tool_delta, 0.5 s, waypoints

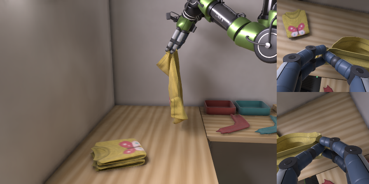R 183 64 1266, -48 86 17, 45 8 89, 0, tips 0 -6 144, 12 3 147, -12 4 145. L 132 64 1053, -48 87 7, 10 -3 100, 0, tips 0 8 144, 12 -3 146, -12 -1 145. Base. Camera 467, -1 23 97, 100 3 0

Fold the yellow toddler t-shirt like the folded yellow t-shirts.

R444520461508511498501t500528482i500475486m500480489 L441494462500509496501t500473483i500522487m500519489 B500500500
